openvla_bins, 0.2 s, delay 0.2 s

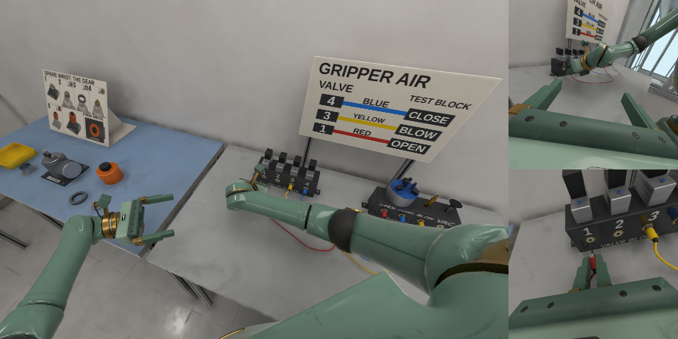R 19 59 774, 29 -9 95, 93 25 -26, 11. L -241 127 576, 96 -15 24, 28 70 -66, 110. Base. Camera 654, 0 -69 -72

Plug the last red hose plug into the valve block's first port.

128 128 128 128 128 128 0 128 128 128 128 128 128 255 128 128 128
